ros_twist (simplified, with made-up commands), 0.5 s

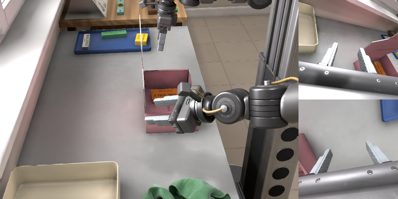R 259 -278 104, 16 0 -99, -11 -99 -1, 83. L 344 267 193, 76 -53 -38, -47 -85 25, 50. Base. Camera 429 1035 775, -8 -81 -58, -99 11 -3

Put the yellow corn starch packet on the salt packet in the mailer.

right_twist: {linear: {x: 0.050, y: -0.215, z: -0.030}, angular: {x: 0.00, y: 0.00, z: -0.09}}
right_gripper: {position: 0.083}
left_twist: {linear: {x: 0.000, y: 0.000, z: 0.000}, angular: {x: 0.00, y: 0.00, z: 0.00}}
left_gripper: {position: 0.050}
cmd_vel: {linear: {x: 0.000, y: 0.000}, angular: {z: 0.000}}
